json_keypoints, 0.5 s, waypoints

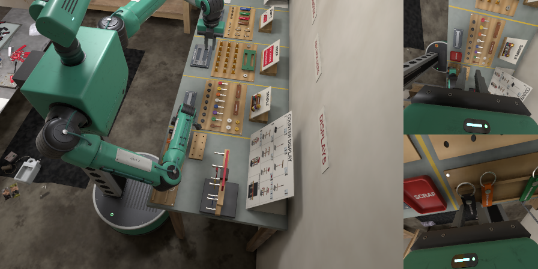R 313 154 48, -35 0 -94, 0 -100 0, 26. L 456 378 460, -1 0 -100, 100 0 -1, 21. Base. Camera 578 -593 1299, -8 51 -85, 99 17 1
{"right": {"points": [355.3, 154.4, 161.0, 313.3, 177.3, 48.5, 313.5, 131.6, 48.4]}, "left": {"points": [456.4, 377.9, 580.5, 476.1, 377.7, 460.4, 435.3, 377.7, 460.6]}, "base": [0.0, 0.0, 0.000]}

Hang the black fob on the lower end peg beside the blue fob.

{"right": {"points": [360.6, -5.1, 185.7, 389.0, 4.7, 69.1, 389.0, -15.3, 69.2]}, "left": {"points": [456.4, 377.0, 580.6, 476.2, 376.9, 460.5, 435.4, 376.8, 460.7]}, "base": [0.1, -0.1, 0.000]}
